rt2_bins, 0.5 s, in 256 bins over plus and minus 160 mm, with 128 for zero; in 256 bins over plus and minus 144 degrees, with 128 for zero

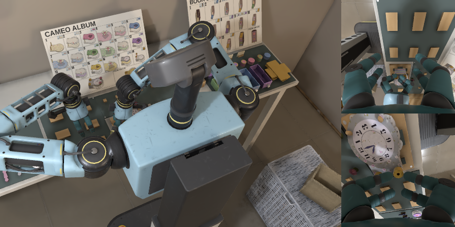R 346 50 56, 4 13 -99, -96 29 0, 17, tips 19 -16 109, 19 17 109, -19 13 107, -19 -13 107. L 349 188 140, 0 -18 -98, 100 -1 0, 70, tips 19 43 131, 19 -43 131, -19 -43 131, -19 43 131. Base. Camera -371 351 1204, 48 -36 -80, -46 -88 12

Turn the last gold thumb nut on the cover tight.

0 113 120 128 128 128 185 215 128 128 128 128 128 128 128 129 129 128 127 129 128 128 128 128 128 128 96 128 128 128 128 128 128 128 128 128 128 128 128 128 128 128
